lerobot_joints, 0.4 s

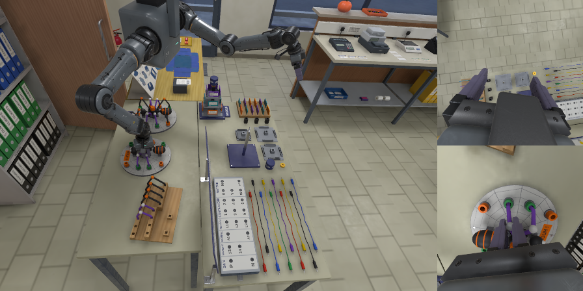R joints -18 89 -67 127 -7 -38 -33, 60 -387 102, 0 0 -100, -80 -60 1, 14. L joints 68 -8 -16 52 -3 -92 21, 775 92 520, 50 6 -87, 4 -100 -5, 94. Torso joints 607. Base. Camera 581 -1140 1133, -11 68 -73, 97 24 8
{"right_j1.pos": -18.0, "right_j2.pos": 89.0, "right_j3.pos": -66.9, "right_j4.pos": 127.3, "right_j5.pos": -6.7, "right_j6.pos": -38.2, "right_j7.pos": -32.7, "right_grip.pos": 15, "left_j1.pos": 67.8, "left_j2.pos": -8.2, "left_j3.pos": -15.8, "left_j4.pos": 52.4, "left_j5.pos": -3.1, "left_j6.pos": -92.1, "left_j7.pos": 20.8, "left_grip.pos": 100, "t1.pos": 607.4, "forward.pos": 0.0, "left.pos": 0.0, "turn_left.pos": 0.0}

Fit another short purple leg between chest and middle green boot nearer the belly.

{"right_j1.pos": -18.0, "right_j2.pos": 89.0, "right_j3.pos": -67.0, "right_j4.pos": 127.3, "right_j5.pos": -6.6, "right_j6.pos": -38.2, "right_j7.pos": -32.8, "right_grip.pos": 29, "left_j1.pos": 67.9, "left_j2.pos": -8.2, "left_j3.pos": -15.8, "left_j4.pos": 52.3, "left_j5.pos": -3.1, "left_j6.pos": -92.1, "left_j7.pos": 20.8, "left_grip.pos": 100, "t1.pos": 607.6, "forward.pos": 0.0, "left.pos": 0.0, "turn_left.pos": 0.0}
